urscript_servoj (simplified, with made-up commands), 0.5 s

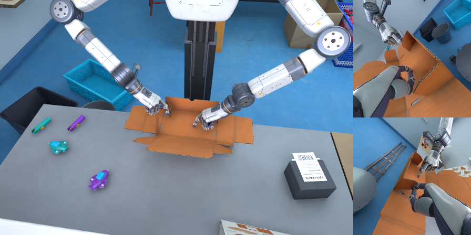R joints 40 60 -91 110 72 -24 -40, 337 -165 793, 5 3 -100, 15 99 4, 0, tips 32 78 95, 28 110 121, 5 40 64, -10 38 59, -22 38 54. L joints 56 42 -110 102 55 -17 -22, 383 80 772, 18 -3 -98, 1 100 -3, 0, tips 33 -78 95, 29 -110 121, 5 -40 64, -10 -38 58, -22 -38 54. Torso joints 799. Base. Camera 1093 57 1608, -67 -11 -74, -14 99 -1
right: servoj([0.6986, 1.0491, -1.5862, 1.9241, 1.2617, -0.4202, -0.6918])
right: rq_move(255)
right: set_thumb([0.032, 0.078, 0.095])
right: set_index([0.028, 0.110, 0.121])
right: set_middle([0.005, 0.040, 0.064])
right: set_ring([-0.010, 0.038, 0.059])
right: set_little([-0.022, 0.038, 0.054])
left: servoj([0.9840, 0.7387, -1.9250, 1.7724, 0.9639, -0.3019, -0.3787])
left: rq_move(255)
left: set_thumb([0.033, -0.078, 0.095])
left: set_index([0.029, -0.110, 0.121])
left: set_middle([0.005, -0.040, 0.064])
left: set_ring([-0.010, -0.038, 0.058])
left: set_little([-0.022, -0.038, 0.054])
set_torso([0.799])
set_base([0.000, 0.000, 0.0000])

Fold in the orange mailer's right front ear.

right: servoj([0.8093, 0.8555, -1.6411, 1.8839, 1.2791, -0.7345, -0.7580])
right: set_thumb([0.032, 0.078, 0.094])
right: set_index([0.029, 0.111, 0.121])
right: set_little([-0.022, 0.037, 0.054])
left: servoj([0.9650, 0.7285, -1.9072, 1.7648, 0.9256, -0.3433, -0.3566])
left: set_index([0.030, -0.108, 0.122])
